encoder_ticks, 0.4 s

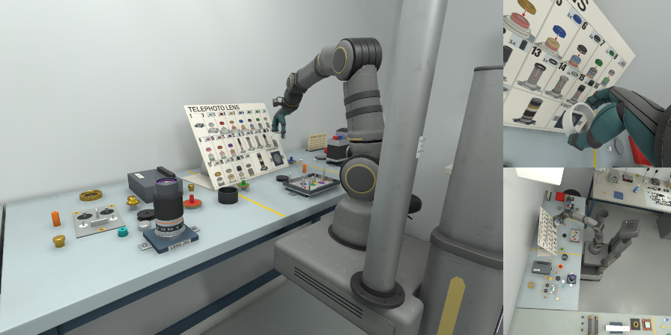R joints -10 8 -35 98 8 38 -6, 509 -168 155, 0 0 -100, 93 -37 0, 51, tips 13 8 104, 21 71 105, 6 71 105. Torso joints 461. Base. Camera -224 598 314, 73 -62 -27, -65 -76 2
1933,2140,1650,3163,2144,2486,1980,51,13,8,104,21,71,105,6,71,105,461,0,0,2048

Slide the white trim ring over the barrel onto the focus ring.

1774,2093,1704,3106,1917,2601,2309,36,14,19,103,20,65,105,6,66,104,461,0,0,2048
